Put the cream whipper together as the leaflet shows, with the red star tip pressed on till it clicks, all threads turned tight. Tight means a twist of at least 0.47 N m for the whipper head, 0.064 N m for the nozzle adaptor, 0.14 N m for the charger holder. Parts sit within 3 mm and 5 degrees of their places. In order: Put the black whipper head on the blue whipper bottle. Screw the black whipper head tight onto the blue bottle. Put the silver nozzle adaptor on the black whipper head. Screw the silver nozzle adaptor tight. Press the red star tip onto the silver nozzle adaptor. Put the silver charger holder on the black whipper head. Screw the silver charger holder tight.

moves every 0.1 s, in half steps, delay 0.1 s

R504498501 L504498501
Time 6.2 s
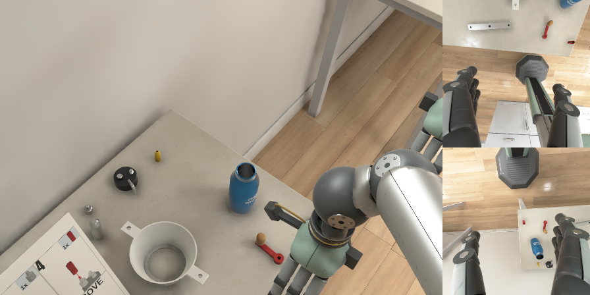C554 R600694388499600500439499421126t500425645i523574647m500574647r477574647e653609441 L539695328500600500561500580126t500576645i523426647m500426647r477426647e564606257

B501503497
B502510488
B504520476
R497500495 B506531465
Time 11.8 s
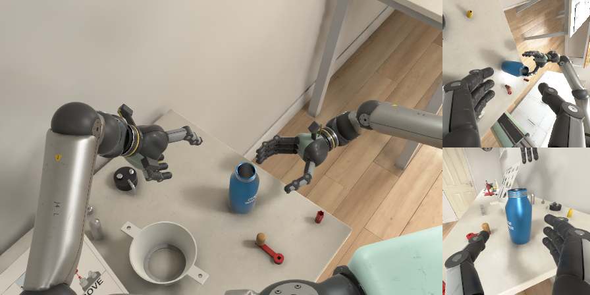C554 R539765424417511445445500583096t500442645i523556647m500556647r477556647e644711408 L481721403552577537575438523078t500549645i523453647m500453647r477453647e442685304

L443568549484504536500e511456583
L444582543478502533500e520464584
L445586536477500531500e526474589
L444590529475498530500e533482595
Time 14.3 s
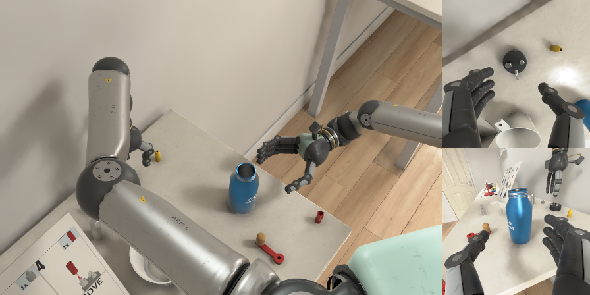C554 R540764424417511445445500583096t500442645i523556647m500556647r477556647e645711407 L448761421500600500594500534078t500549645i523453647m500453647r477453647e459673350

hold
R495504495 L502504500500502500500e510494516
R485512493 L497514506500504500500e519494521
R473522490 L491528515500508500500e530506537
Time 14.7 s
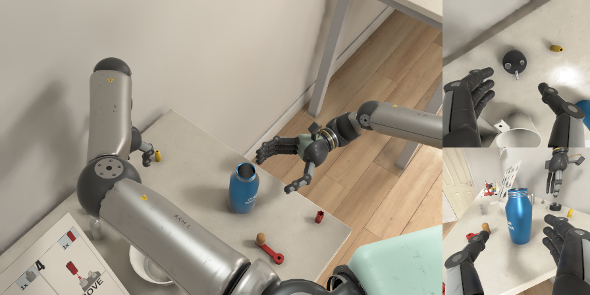C554 R539765424417511445445500583096t500442645i523556647m500556647r477556647e644711407 L448762421500600500594500533078t500549645i523453647m500453647r477453647e459673351

R462528486 L489540520500512500500e541514545
R455526476 L491546517500510502500e540520543
R454518472t500502500i500499500m500499500r500499500 L494542511502508502500t500498500i500502500m500502500r500502500e531522533
R455510468t500505500i500495500m500495500r500495500 L499540504t500494500i500505500m500505500r500505500e527524523
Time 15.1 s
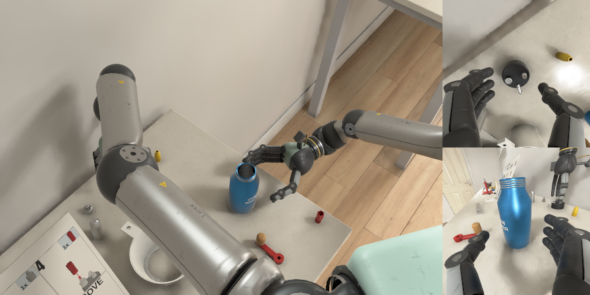C554 R530771420417511445445500583096t500442645i523556647m500556647r477556647e636714406 L446771426500600499597500526078t500549645i523453647m500453647r477453647e466674357

R461506467i500492500m500492500r500492500 L502538498e521518518
R472504475t500504500i500495500m500495500r500495500 L503530494t500496500i500505500m500505500r500505500
R484502485t500503500i500495500m500495500r500495500 L505516497t500501500i500501500m500501500r500501500
R495500493i500496500m500496500r500496500 Lt500494500i500504500m500504500r500504500
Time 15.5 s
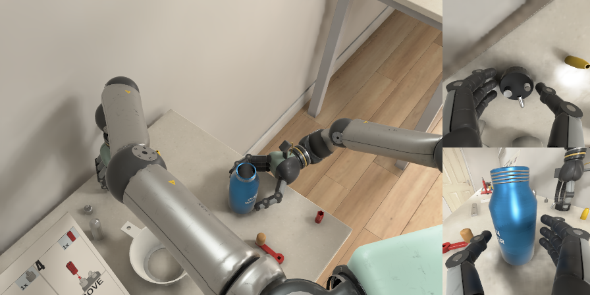C554 R522773415417511445445500583085t500447645i523549647m500549647r477549647e629717403 L445779426500600500597500525068t500544645i523458647m500458647r477458647e469678360

Rt500503500 L505500497t500499500i500501500m500501500r500501500
Rt500504500 Lt500496500i500502500m500502500r500502500
R502496498t500505500i500498500m500498500r500498500 Lt500499500
Rt500505500i500495500m500495500r500495500 Lt500496500i500505500m500505500r500505500
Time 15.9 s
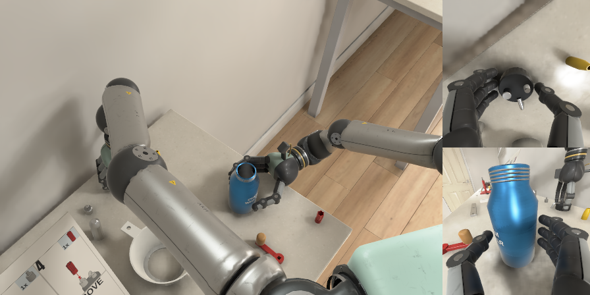C554 R521773415417511445445500583079t500449645i523546647m500546647r477546647e629717403 L445780426500600500597500525064t500541645i523460647m500460647r477460647e469678360

Rt500504500 Lt500495500
Rt500504500i500495500m500495500r500495500 Lt500495500i500505500m500505500r500505500
Rt500504500i500495500m500495500r500495500 Lt500495500i500505500m500501500r500505500
Rt500504500i500495500m500495500r500495500 Lt500501500i500505500r500505500
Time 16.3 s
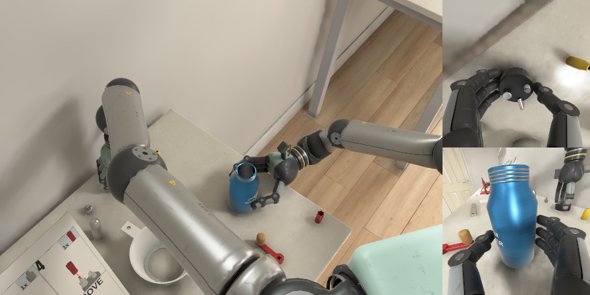C554 R521773415417511445445500583070t500454645i523541647m500541647r477541647e629717403 L445780426500600500597500525057t500538645i523465647m500463647r477465647e469678360

Rt500505500i500495500m500495500r500499500 Lt500501500i500505500r500505500
Rt500506500i500498500m500498500r500498500 Li500505500r500505500
Rt500519498i500492499m500492499r500491499 Li500505500r500505500
Rt500531494i500485498m500485498r500484498 Li500505500r500505500
Rt500534492i500482497m500482497r500482497 Li500505500r500501500
Rt500534491i500481497m500480497r500480497 Li500502500
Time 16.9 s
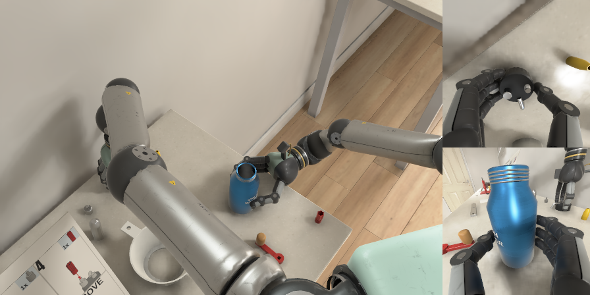C554 R521773415417511445445500583063t500458645i523538647m500539647r477539647e629717403 L445779426500600500597500525058t500539645i523473647m500463647r477472647e469678360

Rt500534491 Lt500487497i500505498m500506499r500506498
Ri500481496 Lt500475494i500511497m500513498r500513497
Rm500481496 L505496497t500466489i500516495m500517497r500518495
L503486496i500516495
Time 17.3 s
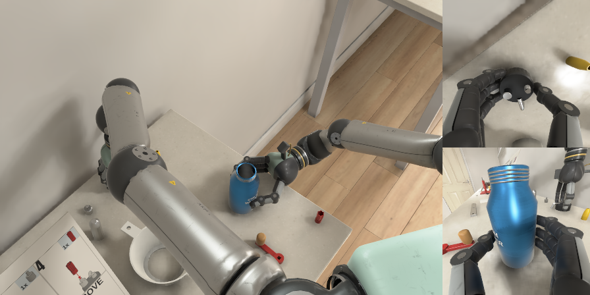C554 R521773415417511445445500583063t500458645i523538647m500538647r477538647e629717403 L445780426500600500597500525054t500536644i523474646m500465646r477473646e469678360

L503472496t500467489i500518494m500519496r500519494
L505452497t500468490i500518495
L505438497e496458499
L503448496
